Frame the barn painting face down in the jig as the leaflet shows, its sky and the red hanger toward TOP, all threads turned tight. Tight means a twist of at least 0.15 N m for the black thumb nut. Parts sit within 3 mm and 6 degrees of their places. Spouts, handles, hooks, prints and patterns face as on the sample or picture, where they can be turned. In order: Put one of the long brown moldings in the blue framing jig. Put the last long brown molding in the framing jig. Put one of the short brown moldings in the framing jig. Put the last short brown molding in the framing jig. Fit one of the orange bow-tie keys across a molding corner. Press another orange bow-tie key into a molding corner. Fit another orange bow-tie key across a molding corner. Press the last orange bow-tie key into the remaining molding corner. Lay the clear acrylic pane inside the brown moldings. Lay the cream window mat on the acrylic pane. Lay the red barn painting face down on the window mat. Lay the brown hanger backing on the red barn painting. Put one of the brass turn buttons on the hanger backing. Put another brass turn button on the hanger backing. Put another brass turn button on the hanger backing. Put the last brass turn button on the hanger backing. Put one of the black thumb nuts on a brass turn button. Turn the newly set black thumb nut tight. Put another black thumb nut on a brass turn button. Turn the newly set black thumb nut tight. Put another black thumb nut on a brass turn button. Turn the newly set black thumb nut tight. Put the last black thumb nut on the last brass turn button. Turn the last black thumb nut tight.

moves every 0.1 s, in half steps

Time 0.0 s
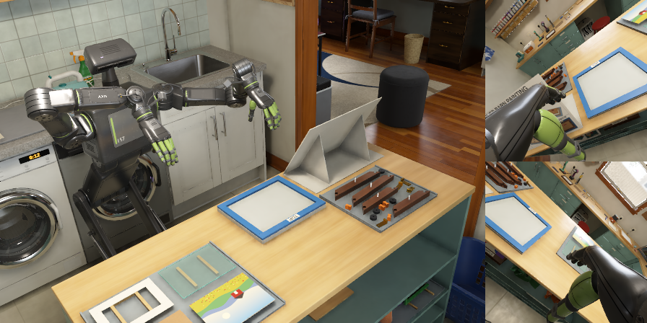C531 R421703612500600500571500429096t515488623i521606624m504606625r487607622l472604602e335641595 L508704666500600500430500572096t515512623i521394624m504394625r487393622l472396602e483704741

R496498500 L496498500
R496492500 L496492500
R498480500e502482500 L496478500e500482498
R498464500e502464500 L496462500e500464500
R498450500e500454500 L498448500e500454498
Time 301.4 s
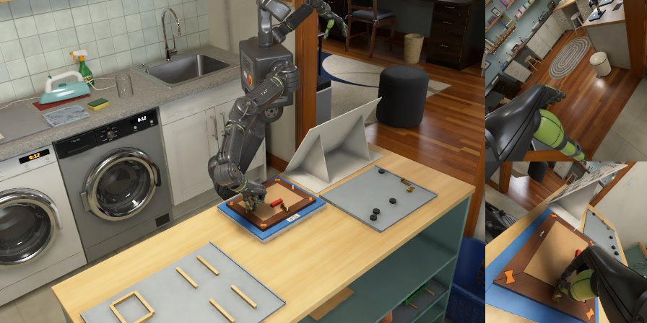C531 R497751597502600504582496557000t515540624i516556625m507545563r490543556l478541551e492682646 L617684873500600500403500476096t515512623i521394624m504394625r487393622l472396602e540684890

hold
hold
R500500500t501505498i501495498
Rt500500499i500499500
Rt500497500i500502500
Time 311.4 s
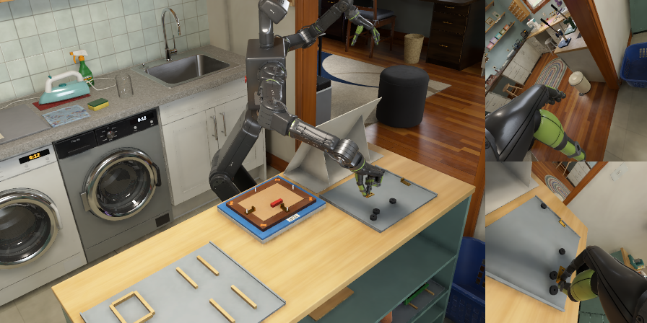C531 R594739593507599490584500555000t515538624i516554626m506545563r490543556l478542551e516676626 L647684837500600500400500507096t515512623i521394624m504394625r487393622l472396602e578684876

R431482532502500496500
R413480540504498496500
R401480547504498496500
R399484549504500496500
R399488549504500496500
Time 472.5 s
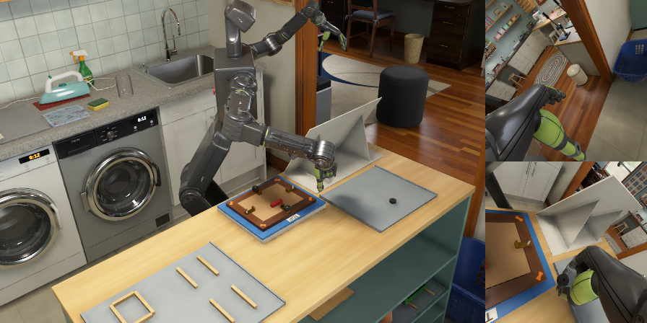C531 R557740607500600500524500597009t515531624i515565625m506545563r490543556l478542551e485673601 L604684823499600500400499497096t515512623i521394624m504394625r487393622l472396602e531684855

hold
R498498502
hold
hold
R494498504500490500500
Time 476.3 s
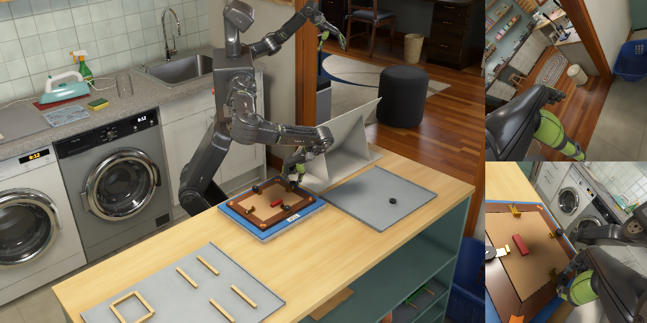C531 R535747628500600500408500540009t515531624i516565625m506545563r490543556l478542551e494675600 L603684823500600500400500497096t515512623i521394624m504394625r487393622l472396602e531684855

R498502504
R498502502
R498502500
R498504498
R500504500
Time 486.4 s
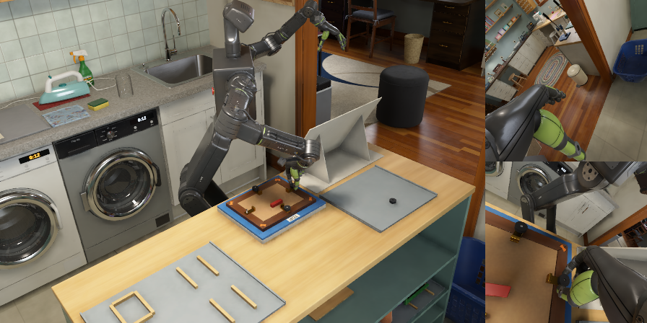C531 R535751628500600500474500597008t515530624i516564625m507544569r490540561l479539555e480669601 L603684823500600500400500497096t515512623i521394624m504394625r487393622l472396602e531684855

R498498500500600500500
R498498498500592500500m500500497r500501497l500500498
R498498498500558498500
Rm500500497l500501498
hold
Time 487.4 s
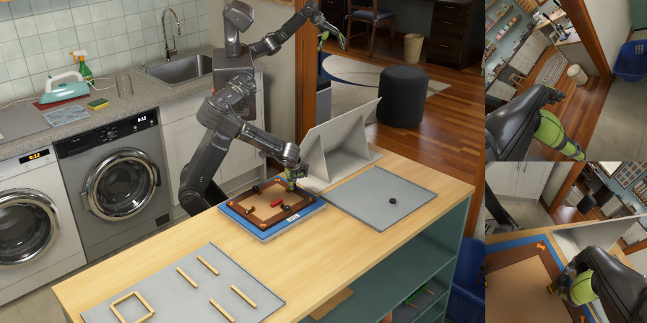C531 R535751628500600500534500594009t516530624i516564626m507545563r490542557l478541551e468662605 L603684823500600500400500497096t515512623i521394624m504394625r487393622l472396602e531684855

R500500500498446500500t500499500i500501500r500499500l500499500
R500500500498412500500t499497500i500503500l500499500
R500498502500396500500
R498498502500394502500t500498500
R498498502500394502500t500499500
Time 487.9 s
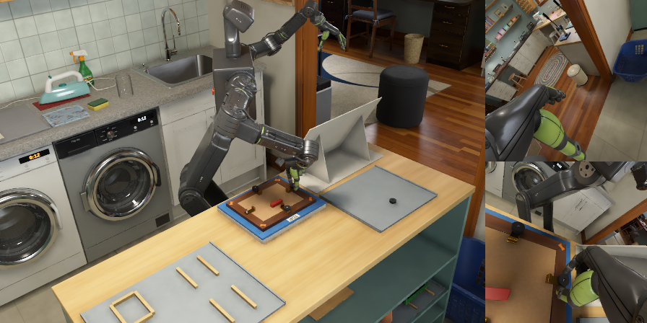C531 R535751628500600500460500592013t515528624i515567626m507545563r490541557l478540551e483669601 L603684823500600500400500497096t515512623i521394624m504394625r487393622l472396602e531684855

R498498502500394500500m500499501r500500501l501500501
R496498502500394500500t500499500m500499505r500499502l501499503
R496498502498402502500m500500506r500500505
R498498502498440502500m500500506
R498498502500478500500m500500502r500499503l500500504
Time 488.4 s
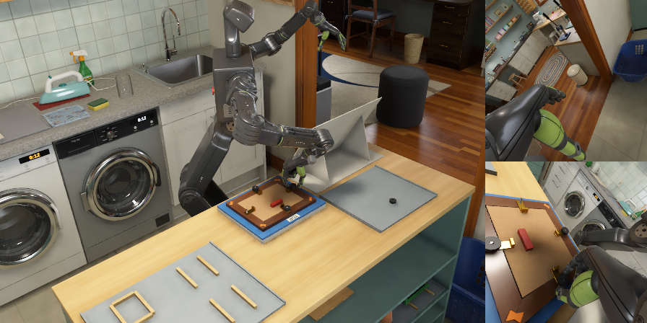C531 R535751628500600500405500531014t515527624i515567626m507544569r491540561l479539554e496676600 L603684823500600500400500497096t515512623i521394624m504394625r487393622l472396602e531684855

Rm499500502r500500502
R498498500m499500502r500500502l500500503
Rt500504500i500494500m500500505r499501504l500500503
R498498502500504500500m500500504
R498498502500508500500t500504500i500494500r500500502
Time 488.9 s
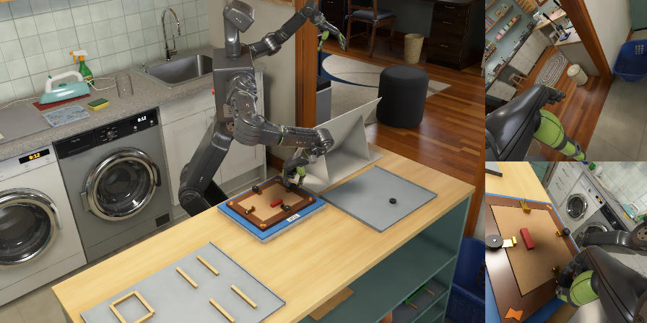C531 R535751628500600500405500530011t515528624i515565626m506543574r490540566l478539559e496676600 L603684823500600500400500497096t515512623i521394624m504394625r487393622l472396602e531684855

R498498500500520500500t500501500i500496499
R498498500500534500500t500507498i501492497m500500498r500500499l501500499
R498500500500562500500t501512497i502487496m500500497r500500497l501500497
R500500500500586500500t502513496i502487495m500500497e458482499
R498498500500598498500i502486496m500500497r500500497l501500497
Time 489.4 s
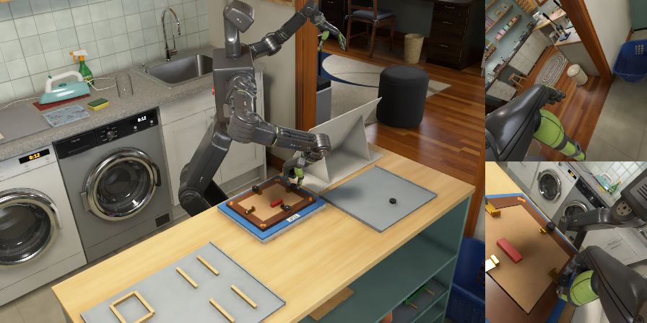C531 R535751628500600500427500568009t515530624i516563625m506544572r490540564l479539557e490673600 L603684823500600500400500497096t515512623i521394624m504394625r487393622l472396602e531685855

R498498500500600498500m500500497r500500497l501500498
R498498500500600500500t501512497m500500497l500500498
R498498500500600500500m500500497r500500497l500500498e430470514
R498498500500600498500
R498498498500594498500m500500497r500501497l500501498
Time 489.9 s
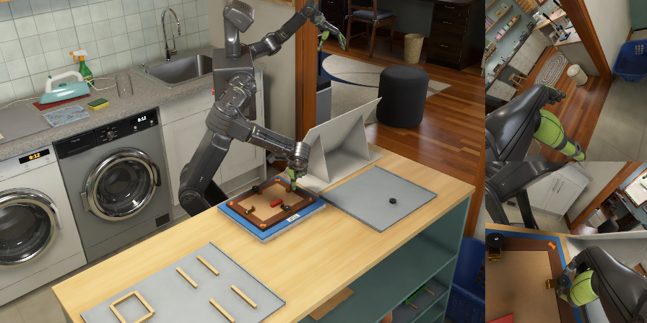C531 R535751628500600500511500599009t515530624i516563626m506544567r490540560l479539554e472665603 L603684823500600500400500497096t515512623i521394624m504394625r487393622l472396602e531684855

R498498498500558498500
R498498498500522500500m500500497r500501498l500501498
hold
hold
R498498500498490498500t501509498i501489497m500501499r500501499l500501499
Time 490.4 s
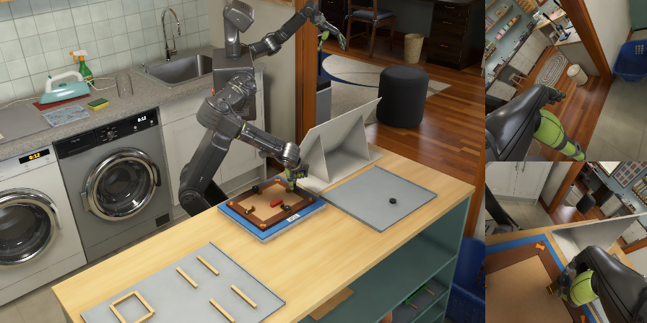C531 R535751628499600501537499593009t515530624i516564626m507544564r490541557l479541552e467662605 L603684823500600500400500497096t515512623i521394624m504394625r487393622l472396602e531684855

R498498500498476498500t500503499i500496499m500501500r500501500l500501500
R498498500500444500500t500499500i500501500m500500501r500500501l500500501
R500498500500412500500t499497500i500503500r500499501l500499501
R500500500500396500500t499496500i500503500
R500500502500394502500i500502500
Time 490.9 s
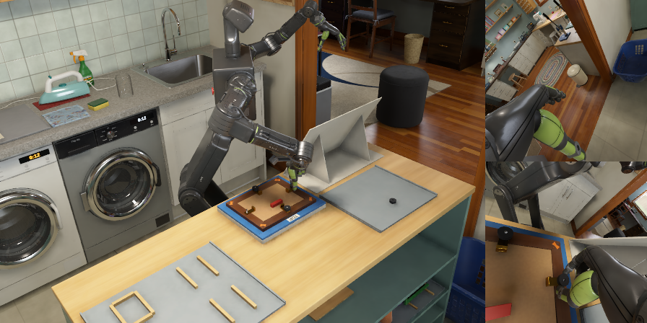C531 R535751628501600500479500598013t515527624i515567626m507544564r491541558l478541552e479668602 L603684823500600500400500497096t515512623i521394624m504394625r487393622l472396602e531684855

R498498502500396502500t500499500
R498496502498394500500i500501500m500499501r500500501l501500501
R496498502498394500500i500500499m500499505r500499503l500500503
R498498504500402500500m500500506r500499506l500499503
R498498502500438500500m500500506
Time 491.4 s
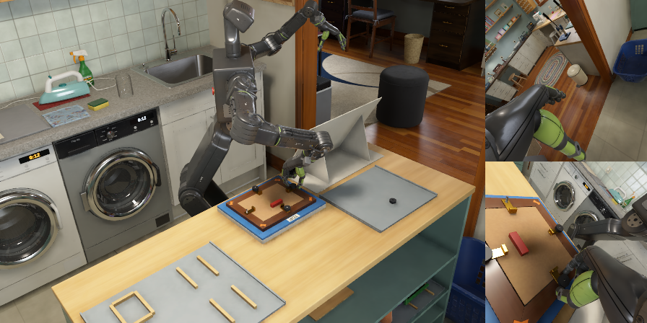C531 R535751628501600500408500539014t515526624i515568625m507543569r491540561l478540555e494676600 L603684823500600500400500497096t515512623i521394624m504394625r487393622l472396602e531684855

Rm500500505r499501503l500500502
Rm500500502r499500502
R498498502m500500502r500500502l501500502
Rt500504500i500496500r500500502l501499503
R498498502500504500500
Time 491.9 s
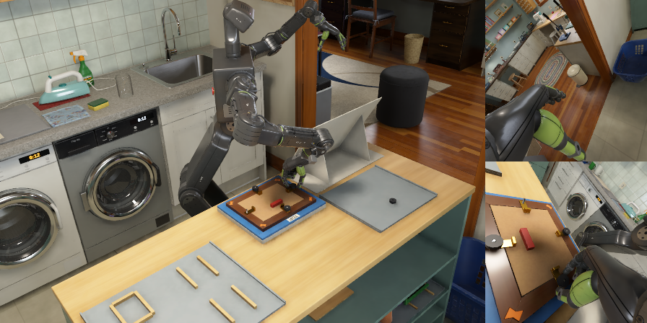C531 R535751628500600500404500530013t515527624i515567625m507543573r490540565l479540558e496676600 L603684823500600500400500497096t515512623i521394624m504394625r487393622l472396602e531684855

R498498500500508500500t500504500i500496500
R498498500500518500500t500499500i500498500
R498498500500534500500t500504499i500496499
R498498500500562500500t501509498i501491498m500500498r500500497l500500498
R498498500500586500500t502513496i502488496m500500497l501500497
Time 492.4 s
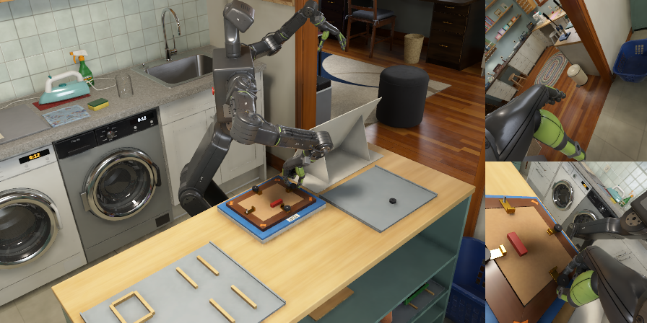C531 R535751628500600500412500548010t514529624i515565625m507543574r490540566l479539559e492675600 L603684823500600500400500497096t515512623i521394624m504394625r487393622l472396602e531684855

R498498500500598500500t502512497m500500497r500500497e444476501
R498498500500600498500t502513497i501488497m500500497r500500497l501501497
R498498500500600498500i501488497m500500497r500500497
R496498500500598500500t502512497m500500497r500500497l500500498
R498498500500598500500m500500497r500500497l500500498
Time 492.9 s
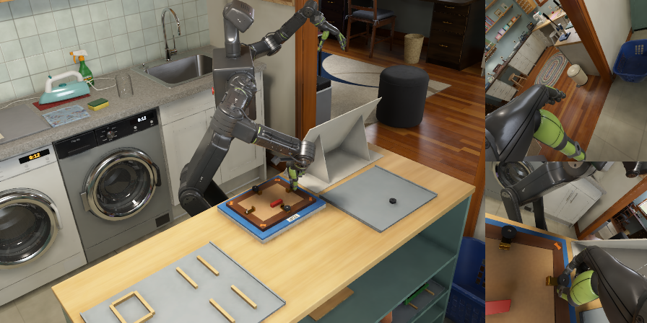C531 R535751628500600500483500599008t515531624i515564625m507543569r490540561l479540555e476667602 L603684823500600500400500497096t515512623i521394624m504394625r487393622l472396602e531684855

R498498500500594498500
R498498500500560498500m500500497r500501497l500501498
hold
hold
Rm500501498r500501499l500501499
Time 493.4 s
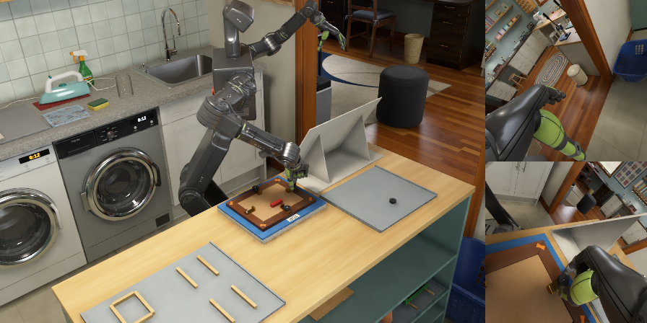C531 R535751628500600500536500593008t515531624i515565625m507543565r490541557l479541552e468662605 L603684823500600500400500497096t515512623i521394624m504394625r487393622l472396602e531684855

Rt501509497i501490497m500501499
R498498500500492500500t500503499i500497499
R498498500500480500500t500499500i500501500m500499501r500499500l500499501
R498498502500446500500t500497500i500503500
R498498502500412500500
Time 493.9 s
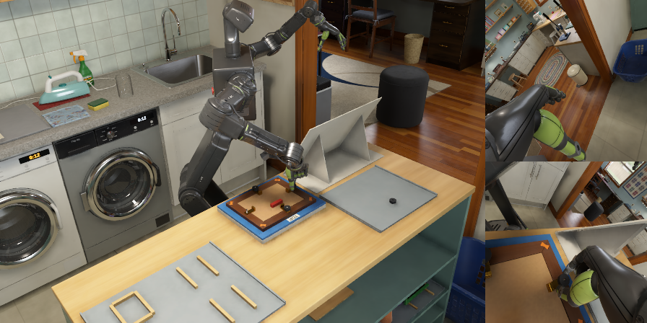C531 R535751628500600500517500599011t515529624i515567625m507543564r490541557l478541552e471664604 L603684823500600500400500497096t515512623i521394624m504394625r487393622l472396602e531684855

R500498502500396500500
R500498502500394500500t500498500m500500503r500500502l501500502
R500498502500394500500m500500505r500500504
R498498502500394500500m499500506r500499503l500500502
R498498502498394500500m499500505r500500505
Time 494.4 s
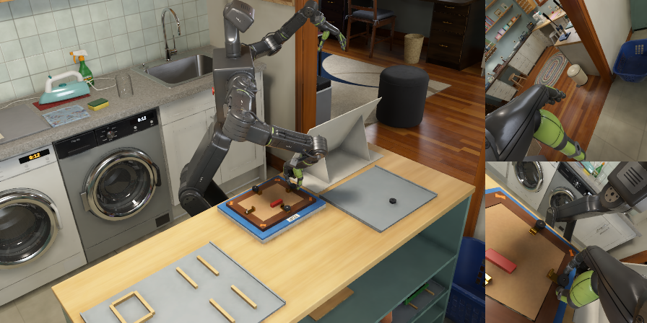C531 R535751628501600501436500577014t515527624i515568625m507543568r491540560l479540554e489673600 L603684823500600500400500497096t515512623i521394624m504394625r487393622l472396602e531684855

R498498502498402500500m499501504l500500502
R498498502498438502500i500499500m500500502
Rm500500502r500500502
Rm500500502r500500502l500500502
hold
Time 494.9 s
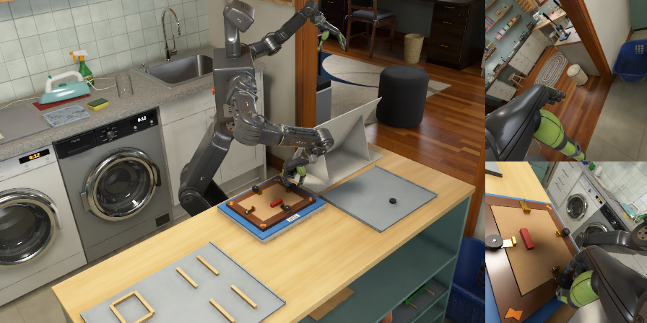C531 R535751628500600500404500529014t515526624i515568625m506543573r491540565l478540556e496676600 L603684823500600500400500497096t515512623i521394624m504394625r487393622l472396602e531684855

Rt500504500i500495500m500501501l501499503
R498498500500504500500
R498498500500508500500i500494500
R498498500500518500500t501500500i500498499
R498498500500534498500t501505499i501493498m500500499
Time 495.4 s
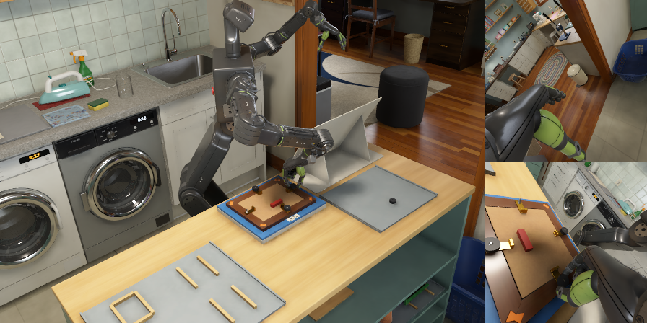C531 R535751628500600500407500536011t515528624i515564626m506544574r491540566l479539559e495676600 L603684823500600500400500497096t515512623i521394624m504394625r487393622l472396602e531684855

R498498500500562498500t501510497i501489496m500500497r500500497l500500497
R498498500500586500500t502513496i502487496e456480499
R498498500500596500500m500500497
R498498500500600498500t502512497m500500497r499500497l500500498
R498498500500600498500m500500497l501501498
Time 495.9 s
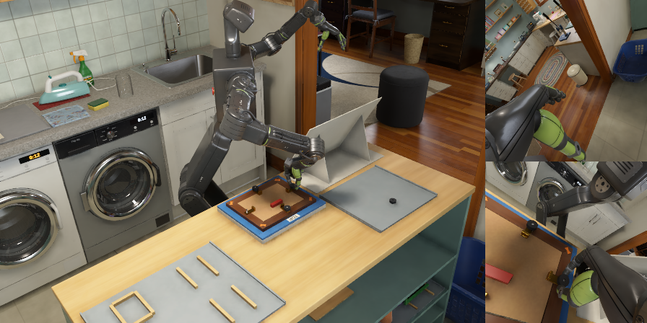C531 R535751628500600500457500590009t515530624i515563625m506544570r490540562l479539556e484670601 L603684823500600500400500497096t515512623i521394624m504394625r487393622l472396602e531684855

R498498500500600498500m500500497r500500497l501501498e428472514
R498498498500600498500m500500497r500501497l500501498
R498498498500594498500
R498498498500560500500m500500497r500501497l500500498
hold
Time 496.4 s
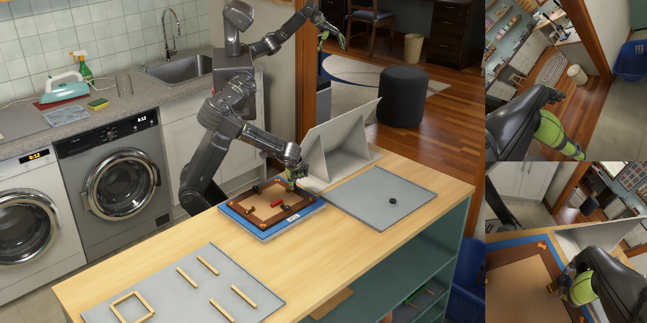C531 R535751628500600500535500594008t515531624i515564625m506544566r490541558l479541553e468663605 L603684823500600500400500497096t515512623i521394624m504394625r487393622l472396602e531684855

Rm500500497r500501498l500501498
R498498500500500498500
R498498500
Rt501510497m500501499r499502499
R498498500500498500500t501508498i501490497m500501500r500501500
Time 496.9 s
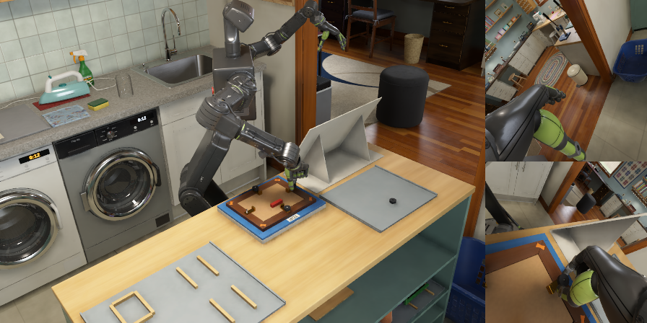C531 R535751628500600500536500593009t515530624i515564625m507545563r490543556l478542551e467662605 L603684823500600500400500497096t515512623i521394624m504394625r487393622l472396602e531684855

R498498500500492500500t500503499i500497499
R498498500500478500500t500499500i500501500m500499501r500499500
R498498500500446500500t500497500i500502500m500499500r500499500
R500498502500414500500
R500498502500396500500
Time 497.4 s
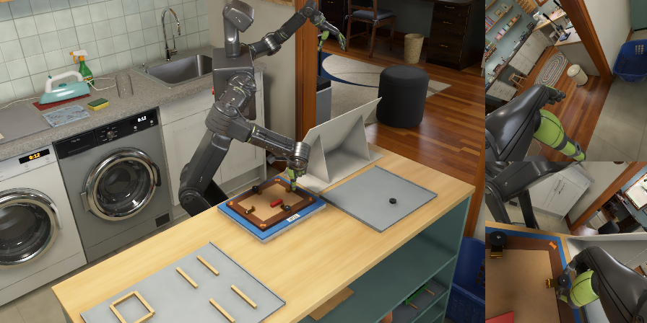C531 R535751628501600500489500599013t515528624i515567625m507544563r490542556l478542551e474666603 L603684823500600500400500497096t515512623i521394624m504394625r487393622l472396602e531684855

R500498502500394502500
R498498502498394502500
R498498502498394500500m500500501r500500501l500499501
R498498502500394500500t500499500m500499506r500499504l500498504
R496498502500402502500r500499503l500499503
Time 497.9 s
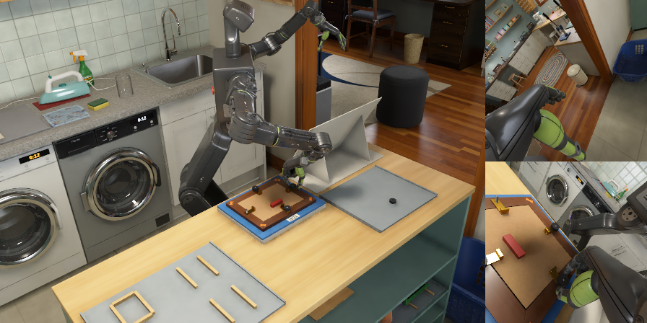C531 R535751628500600501411500546013t515527624i515567625m507543566r490541559l478540553e492674600 L603684823500600500400500497096t515512623i521394624m504394625r487393622l472396602e531684855

R498498502498440502500m500500503
R498498502498478500500i500501500m500500502r500500502l500500502
Rm500500502l500500503
Rm500499503r500500502
Rt500503501i500495500m500501505r500500505l501499504
